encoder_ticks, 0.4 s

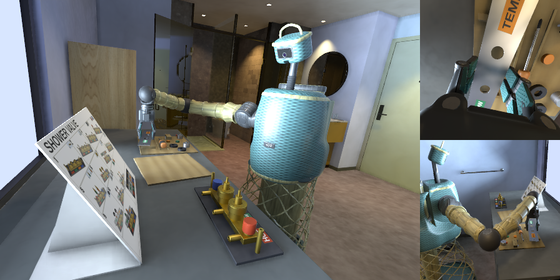R joints 148 92 43 116 -87 -101 -27, 538 -581 58, 0 0 -100, -79 61 0, 57. Torso joints 494. Base. Camera 1194 411 364, -75 -61 -25, -65 76 9
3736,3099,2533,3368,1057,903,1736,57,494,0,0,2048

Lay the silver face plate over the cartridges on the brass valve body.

3725,2961,2532,3408,1156,976,1848,49,494,0,0,2048
